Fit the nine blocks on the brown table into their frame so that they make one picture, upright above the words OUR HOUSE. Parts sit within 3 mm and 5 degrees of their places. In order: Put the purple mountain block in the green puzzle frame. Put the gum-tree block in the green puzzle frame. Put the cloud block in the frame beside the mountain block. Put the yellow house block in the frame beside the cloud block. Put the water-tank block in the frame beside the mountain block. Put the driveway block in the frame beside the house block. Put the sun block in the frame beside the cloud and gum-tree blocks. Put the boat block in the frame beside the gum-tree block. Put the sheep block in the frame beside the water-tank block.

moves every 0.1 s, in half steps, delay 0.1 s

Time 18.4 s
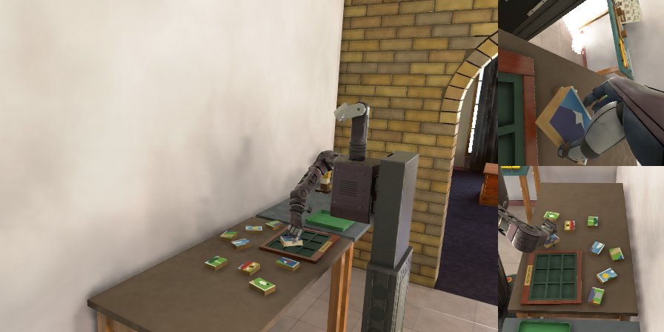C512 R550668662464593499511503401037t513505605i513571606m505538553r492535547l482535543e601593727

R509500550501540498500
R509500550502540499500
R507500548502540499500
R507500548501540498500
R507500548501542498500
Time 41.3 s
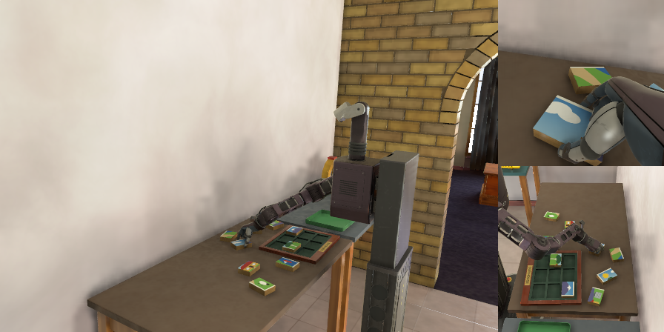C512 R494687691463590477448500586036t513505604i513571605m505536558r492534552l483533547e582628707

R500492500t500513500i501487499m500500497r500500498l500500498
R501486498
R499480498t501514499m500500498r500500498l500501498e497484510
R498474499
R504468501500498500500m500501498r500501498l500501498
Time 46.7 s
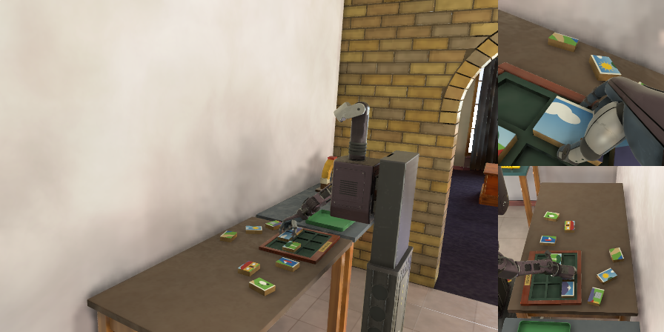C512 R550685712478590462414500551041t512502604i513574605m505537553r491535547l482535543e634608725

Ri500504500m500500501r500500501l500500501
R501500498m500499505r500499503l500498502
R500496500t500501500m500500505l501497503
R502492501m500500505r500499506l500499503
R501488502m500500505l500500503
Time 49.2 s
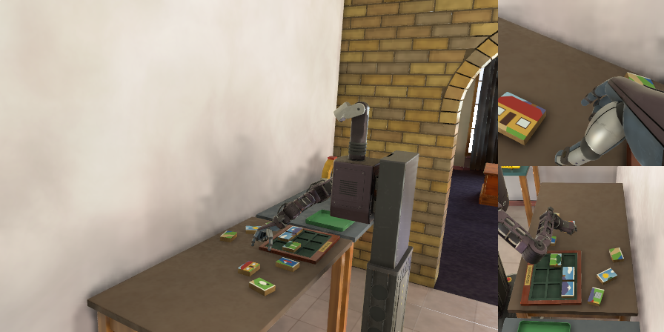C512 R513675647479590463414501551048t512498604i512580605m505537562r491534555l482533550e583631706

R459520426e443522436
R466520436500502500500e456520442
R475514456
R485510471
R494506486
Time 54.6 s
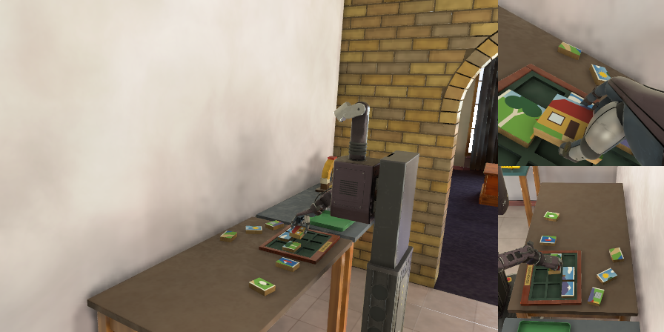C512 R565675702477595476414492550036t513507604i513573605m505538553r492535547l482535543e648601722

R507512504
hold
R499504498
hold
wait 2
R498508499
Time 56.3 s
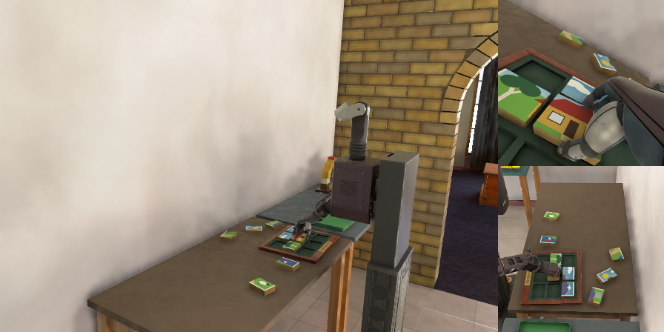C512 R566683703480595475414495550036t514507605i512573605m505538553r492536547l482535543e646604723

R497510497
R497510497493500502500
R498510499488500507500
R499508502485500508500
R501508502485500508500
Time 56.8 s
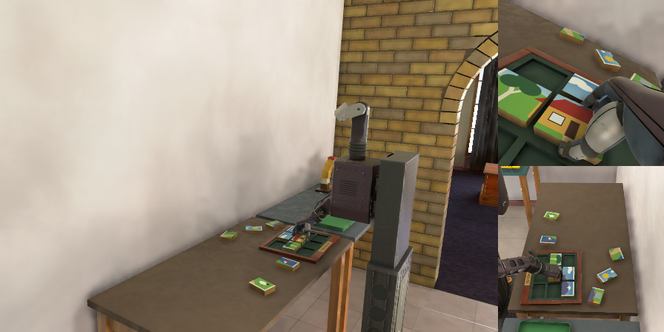C512 R566685703478592468414497550036t513507605i512573605m505538553r492536547l482535543e646605722

hold
hold
Rt500513499
hold
R500502500
Rt501507500i501493500
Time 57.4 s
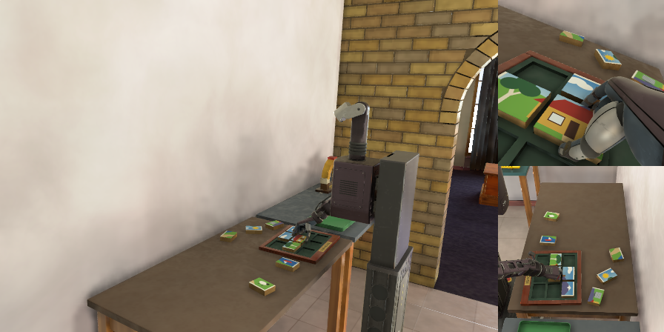C512 R566685703476590464414497550036t512507605i512573605m505538553r492536547l482535543e646605722

Rt501500500i500499500
R500500500t500498500i500502500
Rt500499500
hold
hold
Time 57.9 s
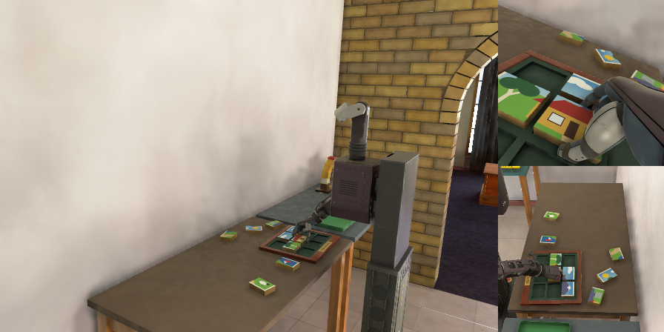C512 R566685703476590464414497550039t513504605i512575605m505538553r492536547l482535543e647605722

hold
R501498498
R500494500
R502490501
R501484502
R503480505
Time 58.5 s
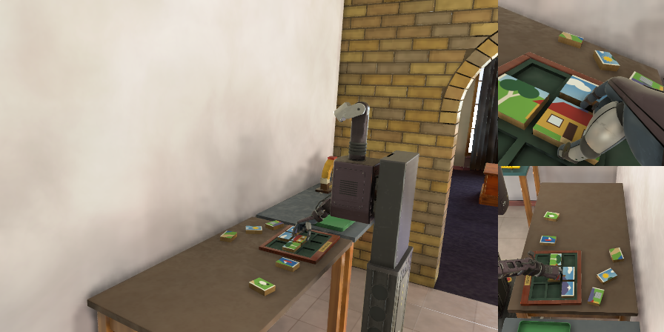C512 R566683703476590464414497550039t513505605i512575605m505538553r492536547l482535543e648603722

R502474509t500499500m500499504r500499501l500500502
R498472514503502497500m500500505r500498505l500499503
R492472523508504494500m500500505r500499504l501497504
R483472532515506492500m500500505r499501504l501498504
R474476540518508488500t500495500i501505500m500499504r500500504l500500503
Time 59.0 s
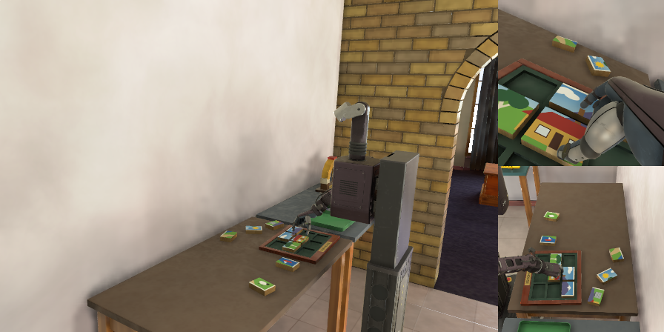C512 R566677708478592468415497552040t513504605i512575605m505537558r492534551l482533547e649599722

R466482548521508485500r500499504l500500502
R460488555524510482500i500504500m500500502
R455494558528510481500l500500501e445504518
R453498557529512479500
R452502559529512477500
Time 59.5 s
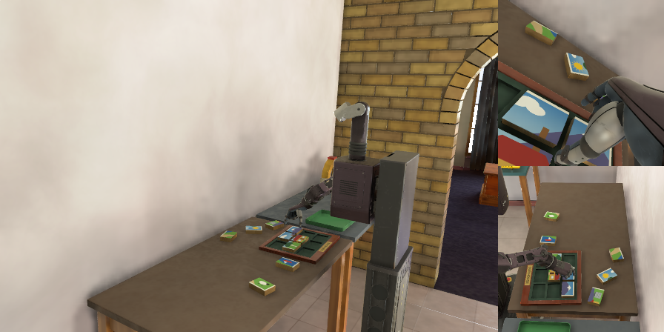C512 R557673722489599489419498558047t513499605i512580605m505537562r492534555l482533549e641599725

R452506559527512477500
R452508559527512478500
R452510559527514478500
R452514559527514477500
R453516557525512476500
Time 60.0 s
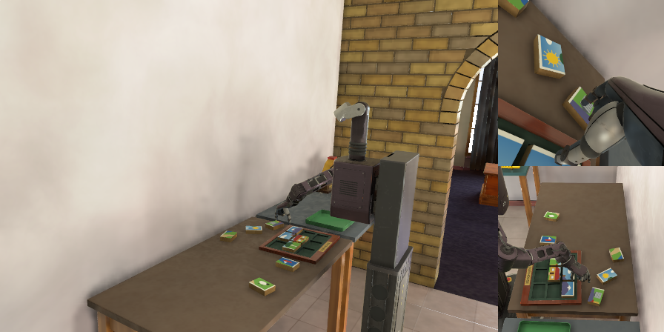C512 R545675739512598513426500567047t513499605i512580605m505537562r492534555l482533550e618603728

R453518555524512475500
R459518551521510479500
R465518544519508483500e428510484
R474516532514506487500
R482510520511504491500
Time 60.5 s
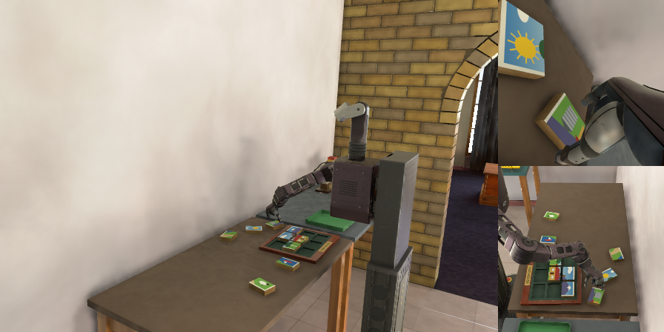C512 R536679751529592527432500573047t513499605i512580605m505537562r492534555l482533550e602606725

R490506512
hold
R500502500
hold
hold
R500506500
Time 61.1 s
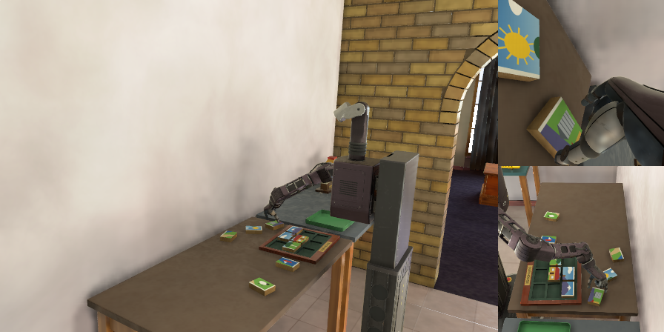C512 R535679754532590529432500574047t513499605i512580605m505537562r492534555l482533550e597607723

R503512503501502498500
R505518504
R507522504
R507524506
R509524507
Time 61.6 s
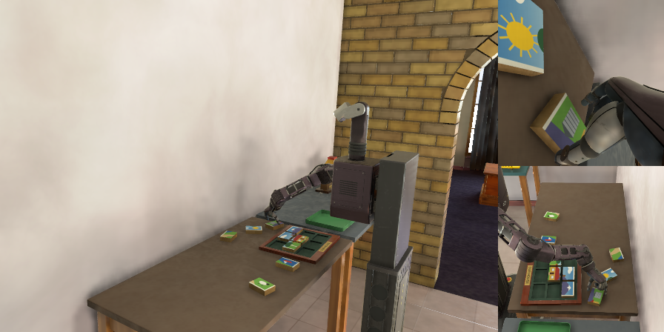C512 R536683755533590529433501574047t513499605i512580605m505537562r492534555l482533550e596609723

R507520504
R505516504t500504500i500496500
R503512503
R502508501i500496500
Rt500503500i500496500
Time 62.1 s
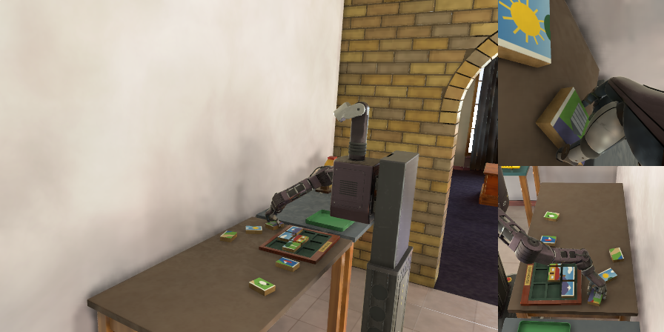C512 R538687757533590529433501574042t513502605i512576606m505537562r492534555l482533550e597612722

R501502498t500503500i500496500
Ri500496500
Rt500503500i500496500
Rt500501500i501498500
Rt500506500i501493500m500500498r500500499l501500499
Rt500511500i501489500m500500497r500500497l501500498
hold
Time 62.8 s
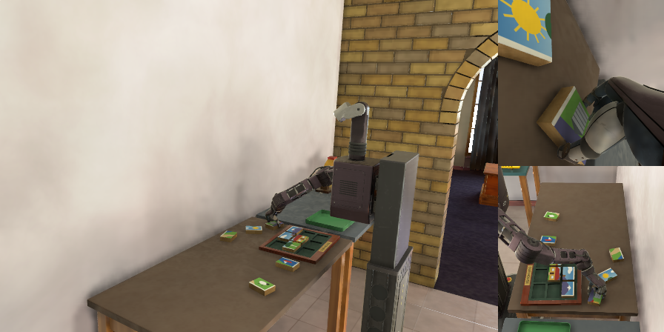C512 R538687756533590529433501574037t513505605i513572605m505537561r492534555l482533549e597612722

R500496500t501513499i501488499m500500497l501500498
R501492498r500500498l500500498
R499486498m500500497r500500498
R499478498i500488499r500500498l500500498
R498472499
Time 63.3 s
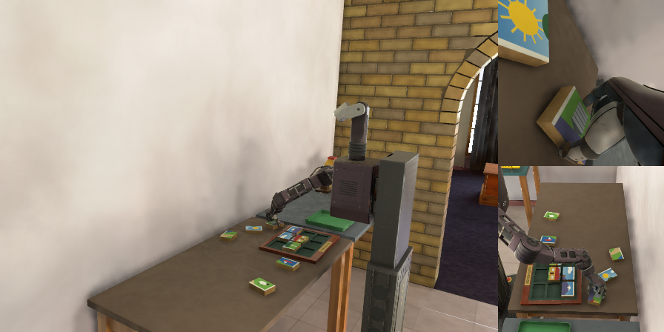C512 R538685756533590529433501574036t513505604i513571605m505537557r492534551l482533546e598610723

R501468498502498501500m500500498r500500498l500501498
R503468497500494500500
R505468495500488500500
R508472492498482499500m500500498r500501499l500501499e525474513
R512478489498474499500
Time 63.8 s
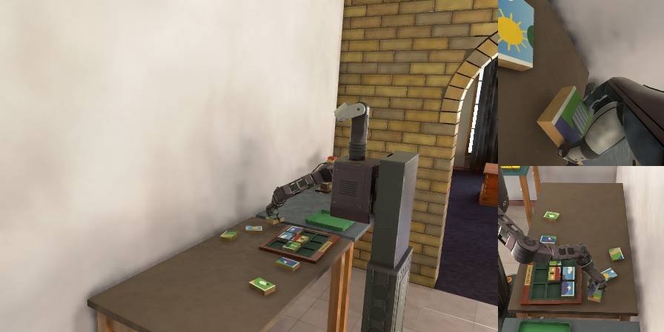C512 R538677756531590531429500570036t513505604i512571605m505537555r492533549l482534544e602605725

R513482489498468499500
R516488488498464499500
R518492486498462501500t500512500m500501499r499501499
R519496485498460501500
R517496484498460499500
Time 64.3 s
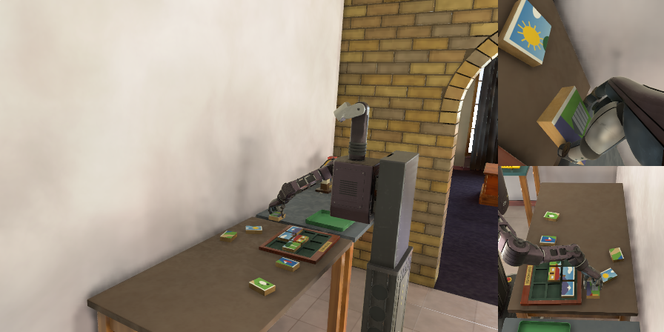C512 R542674754521590537412501547037t513505604i512571605m505537553r492535548l482535543e614601728

R516496486498458499500
R516498486496458499500
R516498486496460499500
R515498485498460499500e529478502
R515498483498460499500
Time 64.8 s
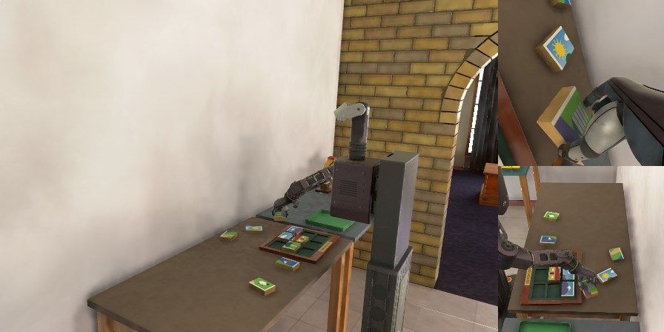C512 R545673750507591540401503512037t513505605i512571605m505538552r491535547l482535543e624597729

R515498483499458498500
R517500484497458497500
R515500485497458497500
R515500485499460498500e504474501
R512500487499464498500e499476502
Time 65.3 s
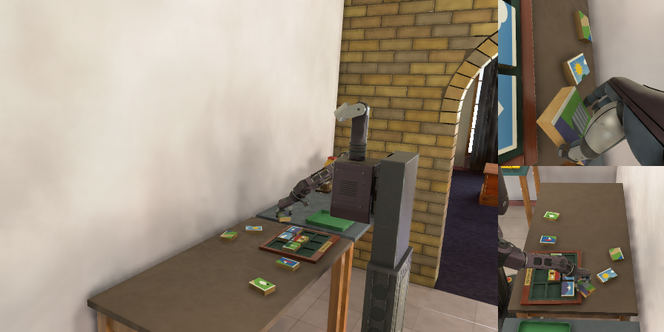C512 R549672747494592539403504476037t513505605i512571605m505538552r491535547l482535543e627591729

R512500487499464498500e506488500
R510500486501464498500e518512497
R513500483499460498500e524526496
R516500482499458498500
R512498480498456499500
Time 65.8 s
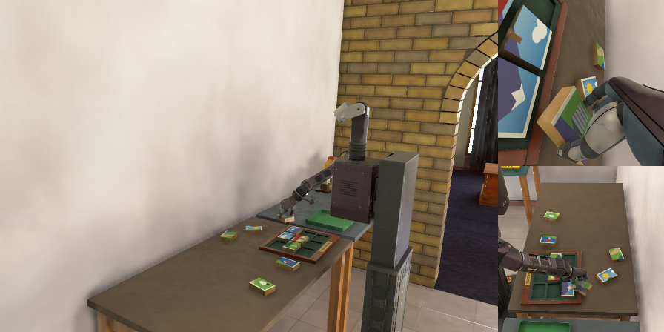C512 R552672743484592535415505447037t513505605i512571605m505538552r491535547l482535543e630593728

R511500482501456498500
R511502484501456498500
R511502484501458498500
R511502482499458498500
R511502482499458496500
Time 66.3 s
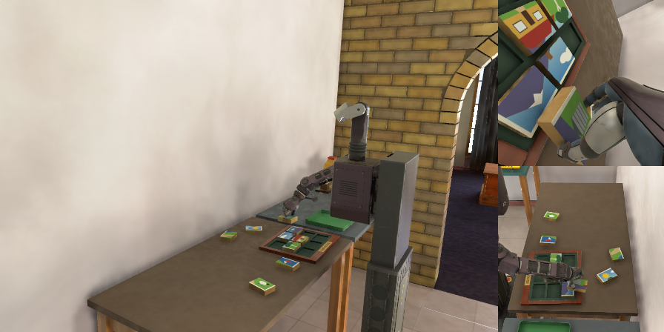C512 R554672739474593527440506420037t513505605i512571605m505538552r491535547l482535543e631597728

R509502484501458496500
R509504484501460496500
R509504482501460498500e483500501
R509504482501458498500e481498501
R507502481502458499500e479500502
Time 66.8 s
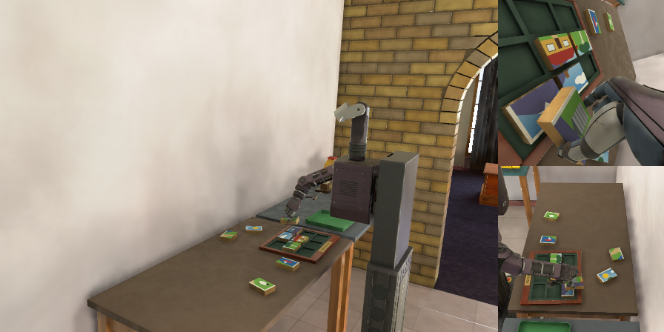C512 R557672735468593516472507404037t513505605i512571605m505538552r491535547l482535543e627598728

R509504484503458497500e481502501
R507504483501460496500e479502500
R507504483501462496500e479502500
R507504483501464498500e479500500
R504504485502468499500
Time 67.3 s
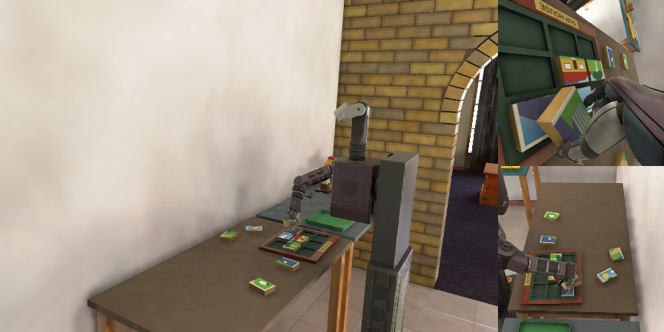C512 R559673731466594506507509401037t513505605i512571605m505538552r491535547l482535543e622598728

R504504487502474499500
R503504490501482498500
R502502494501488498500
hold
hold
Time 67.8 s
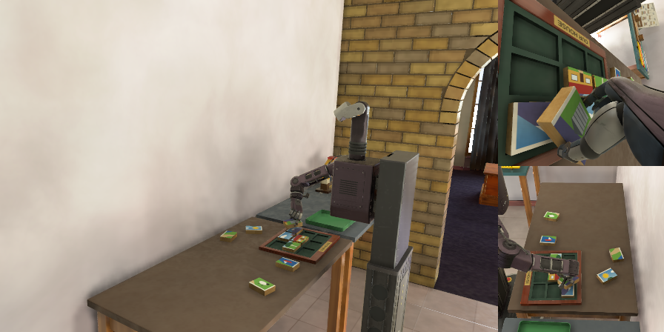C512 R560674728467594501525509404037t513505605i512571605m505538552r491535547l482535543e619598728

R501500498
hold
B498498502
B494493509
B488486518
B481479528
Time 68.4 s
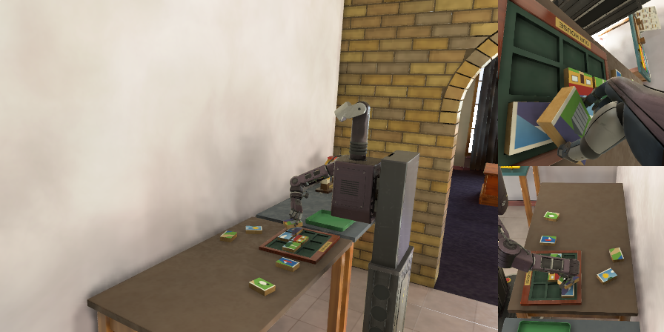C512 R560673728467594500528510404037t513505605i512571605m505538552r491535547l482535543e620598730

B475472537
B470466545
B467460551
B462454558
B459450564
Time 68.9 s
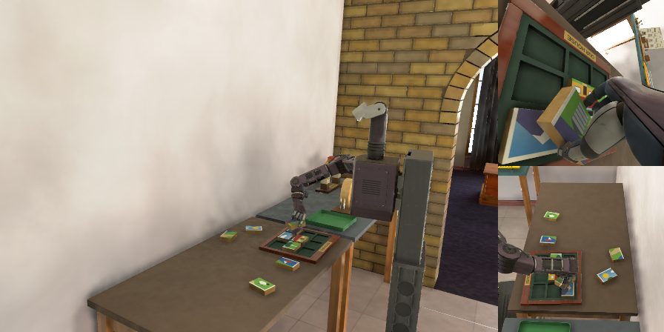C512 R564673726467594495543510410037t513505605i512571605m505538552r491535547l482535543e622598737

B456447568
B456445569
B455443571
B454443572
B454444573
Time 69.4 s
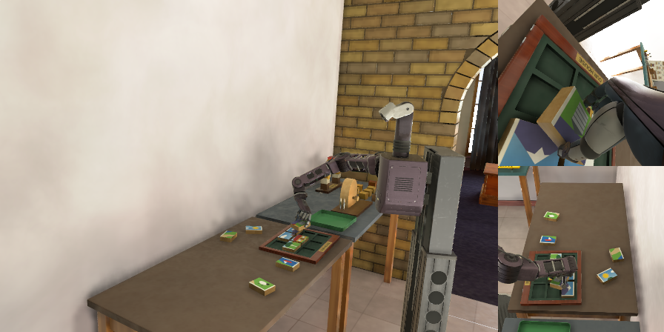C512 R570673724470594486564510424037t513505605i512571605m505538552r491535547l482535543e624598749

Rt499512499r500501499l500500499 B456446570
B458449566
B461452560
B463456556
B468462549
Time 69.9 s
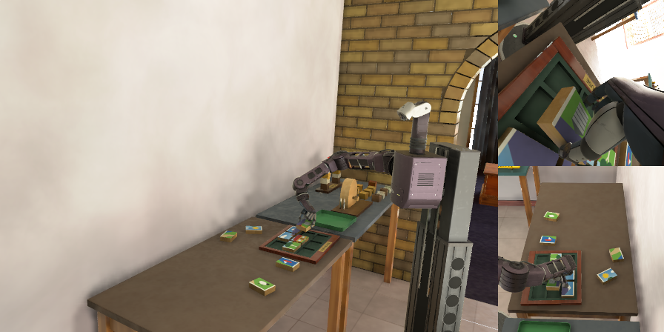C512 R576673723473594480579510439037t512505604i512571605m505538552r491536547l481535542e623598758

B472468542
B478475533
B484482525
B490489515
hold
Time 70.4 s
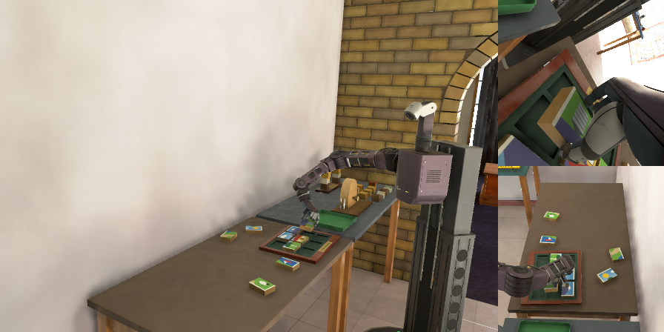C512 R579673723476594477586510450037t512505604i512571605m505538552r491536547l481535542e621598765

hold
Rt501512500
hold
hold
R500506500
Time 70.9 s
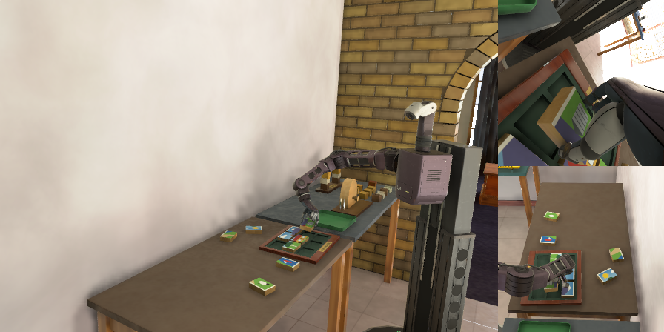C512 R579673723476594477586510450037t512505604i512571605m505538552r491536547l481535542e621598765

R498512499
R498518499
R498520499
R498520499500500500500
R498522499
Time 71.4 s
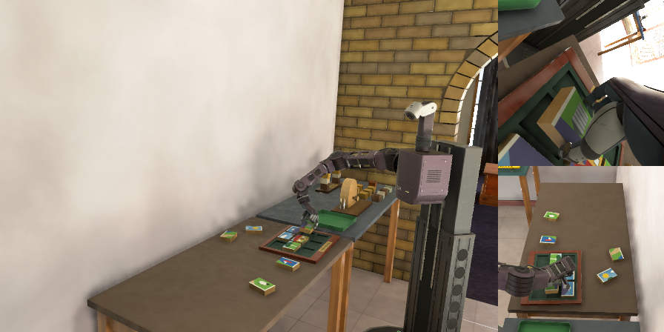C512 R579677723476594477586509450037t512505604i512571605m505538552r491536547l481535542e620600764

R498522499
R498520499500500500500
R500518500
R500514500
R503510497
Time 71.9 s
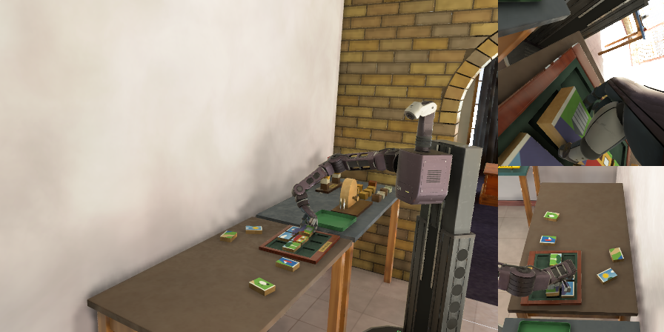C512 R578682724477594477586509450037t512505604i512571605m505538552r491536547l481535542e619603762

R503508497t502513500
R502508499497502495500
R500508500494502490500
R499510498
R497510495497500497500
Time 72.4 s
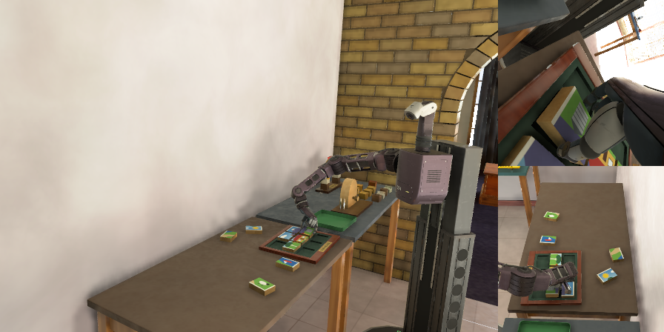C512 R578684724480595475586504449037t514505605i512571605m505538552r491536547l481535542e618606760

R501508496493500502500
R502508501490500507500
R503508503487500509500
R503508503485500508500
R501504502490500506500
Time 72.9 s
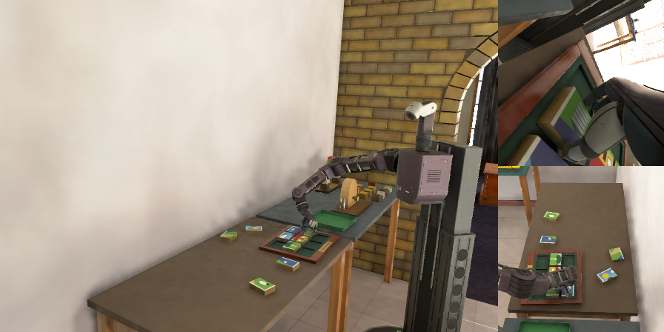C512 R578685723477592467586503449037t513505605i512571605m505538552r491536547l481535542e619607761

R502502501
hold
hold
Rt500506500i501494500
R500500500t499500500i500499500
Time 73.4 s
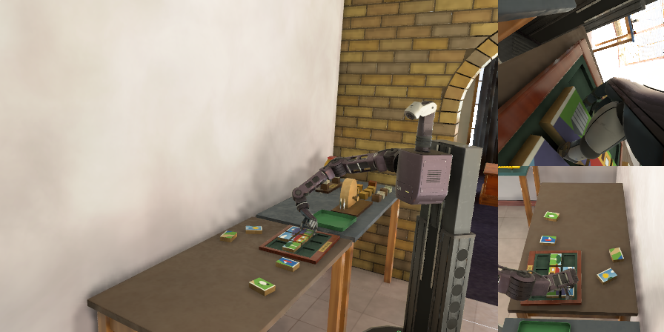C512 R578686724475590465586503448037t513505605i512571605m505538552r491536547l481535542e621608762

Rt500498500i500502500
R500500500t500498500
Ri500501500
hold
R500500500
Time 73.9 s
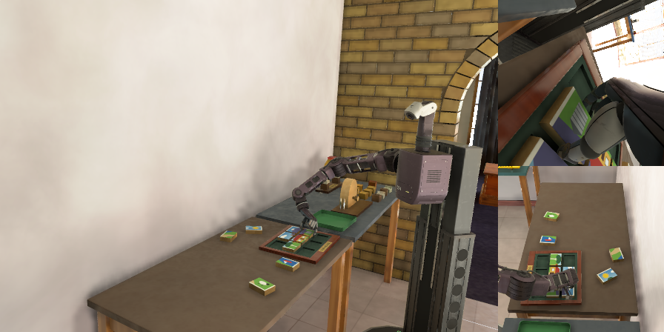C512 R578685724475590465586503448040t513503605i512574605m505538552r491536547l481535542e621608762

R500496500
R501490502t501498500
R503486503
R505482505t501498500
R505478505
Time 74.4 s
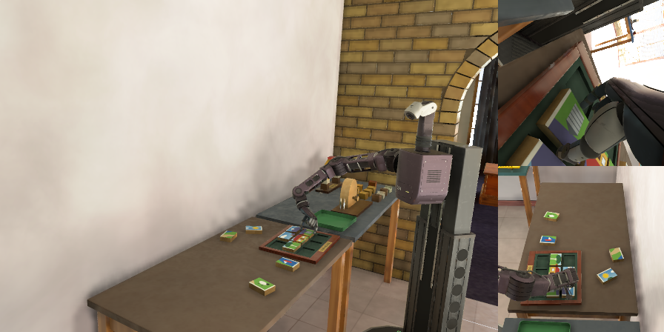C512 R579683725475590465586503448041t513503605i512574605m505538552r491536547l481535542e621607763

R505474505i500501500e505478512
R507474504t499502500i500502500m500499504r500500501l500500501
R507476504m500500505r500498505l501498504
R505480504t499497500i500505500m500500505r500499504l500499503
R503484505i500505500m500500505r500499506l501499505
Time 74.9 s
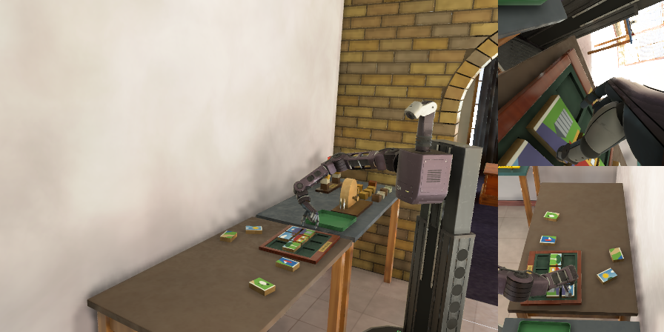C512 R580676726475590465586503448042t513502605i512576605m505537557r491534550l482533545e624602767

R504490501m500500504
R502494501m500499504r500499504l501499503
Rr500500502
Rr500500501l500500501
R501502498
hold
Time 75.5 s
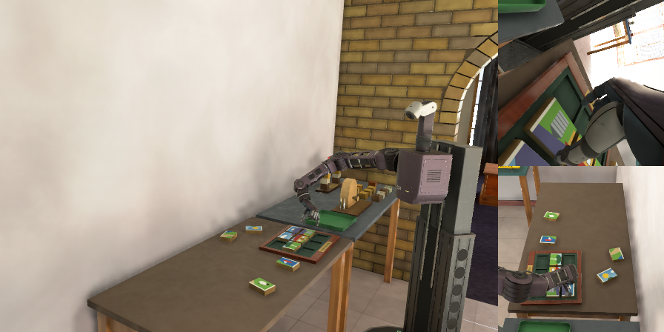C512 R580675727475590465586503448047t513499605i512580605m505536562r492534555l482533550e624601767

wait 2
B504503495
B511508486
B520513475
B528518466
B535523457
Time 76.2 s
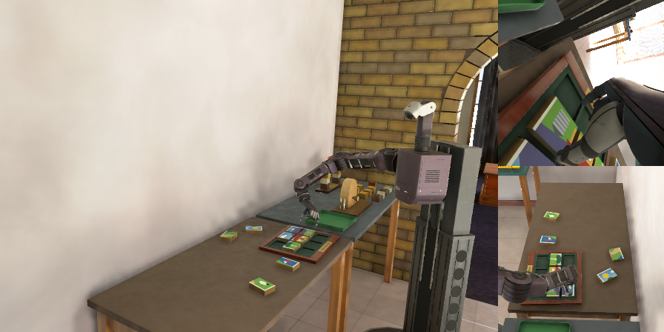C512 R578675728473590466583503444047t513499605i512580605m505536562r492534555l482533550e624601766

B542527449
B548530441
B554533435
B557535430
B560536427
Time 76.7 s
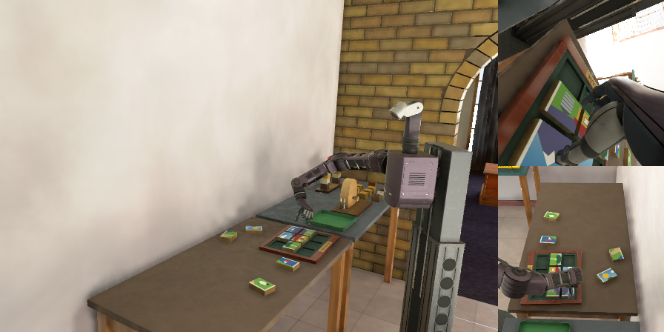C512 R570675733467590472570503429047t513499605i512580605m505536562r492534555l482533550e623601761

B562537424
B563538424
B562537425
B559536429
B557535430
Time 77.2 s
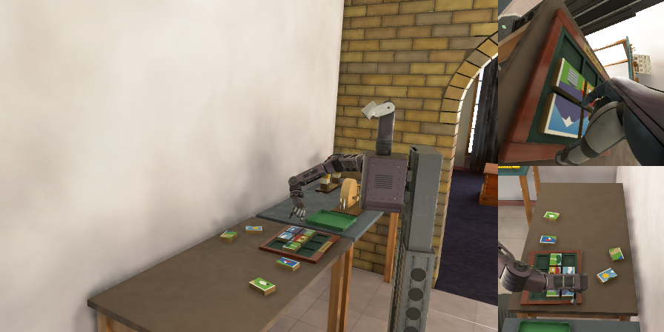C512 R562675742461590482549503413047t512499605i512580605m505536562r492534555l482533550e620601755

B552532436
B548529442
B540525451
B533522458
B525517468
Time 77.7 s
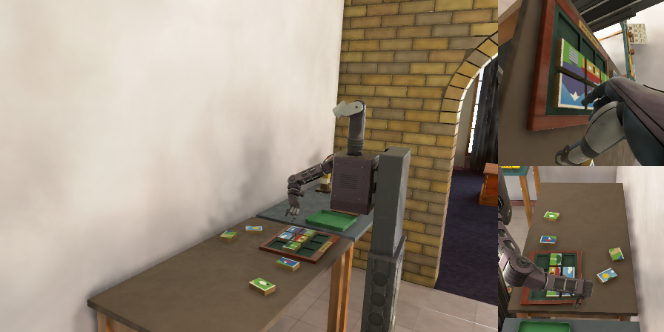C512 R557675751458590490529503404047t512499605i512580605m505536562r492534555l482533550e617601751

B518512477
B510507488
hold
hold
hold
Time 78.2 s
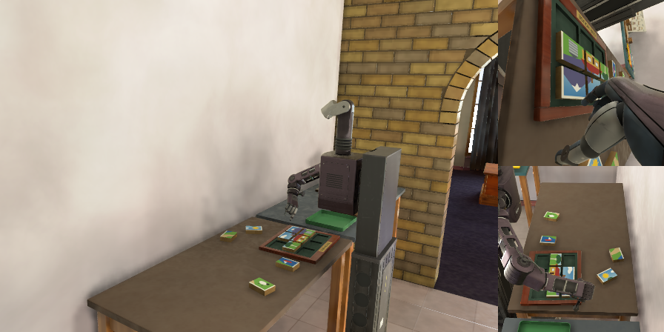C512 R556675753457590493524503403047t512499605i512580605m505536562r492534555l482533550e616601750

hold
hold
hold
Re502508499
hold
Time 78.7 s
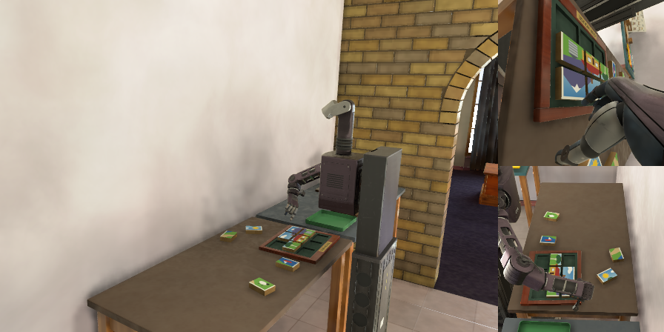C512 R556675753457590493524503403047t512499605i512580605m505536562r492534555l482533550e616602750

R499502498e505514497
R493500496500504500500
R489500495500510500500
R477496492500516500500
R468496489500522500500
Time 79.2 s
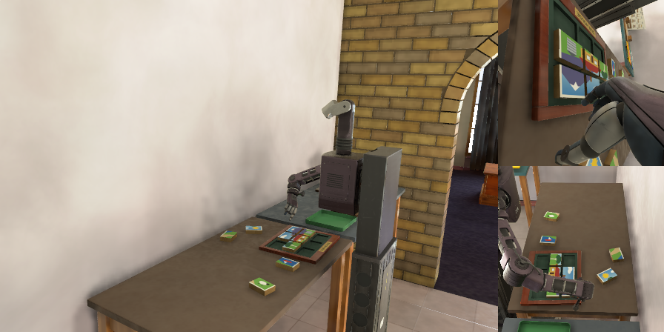C512 R555674753457590494520503402047t512499605i512580605m505536562r492534555l482533550e617603750

R456494486500530500500
R451494482500534500500
R445494480499538502500
R444494478499538502500
R444494478499540502500
